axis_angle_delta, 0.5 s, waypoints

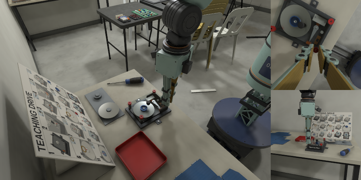R 812 -135 857, 1 0 -100, -95 -32 -1, 14. Base. Camera 1180 197 1360, -39 -62 -68, -84 55 -3

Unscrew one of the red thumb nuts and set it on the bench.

position: 0.0 0.0 -0.1; rotation: 0.00 0.00 1.00 46.0; gripper: 0.8
base: 0.0 0.0 0.0
